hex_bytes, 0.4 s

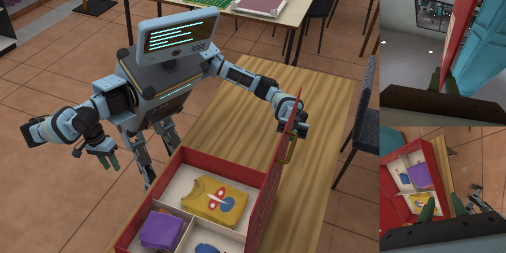R -281 978 862, 29 95 -14, -85 32 42, 40. L 355 897 933, -41 -34 -84, 90 -3 -43, 13. Base. Camera 2056, 0 67 74, 100 0 0

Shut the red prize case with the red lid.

800800800800800800A398106817F5886800967E17800800800
